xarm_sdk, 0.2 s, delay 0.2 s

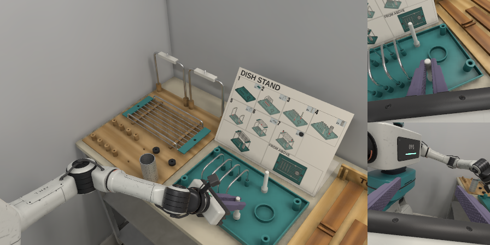R 340 -246 247, -34 94 -7, 94 34 -2, 128. L 685 72 100, 76 -6 -65, -8 -100 0, 12. Base. Camera 261 -365 990, 38 63 -68, 83 -56 -7
right.set_servo_cartesian([340.3, -245.8, 246.9, -162.0, -85.8, 91.9])
right.set_gripper_position(850)
left.set_servo_cartesian([684.6, 71.8, 99.8, 179.9, -49.5, -4.8])
left.set_gripper_position(81)
base.move(0.0, 0.0, 0.0)

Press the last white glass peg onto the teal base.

right.set_servo_cartesian([340.3, -245.5, 246.9, -162.1, -85.8, 92.0])
left.set_servo_cartesian([683.7, 71.8, 96.0, 179.9, -49.4, -4.7])
left.set_gripper_position(0)
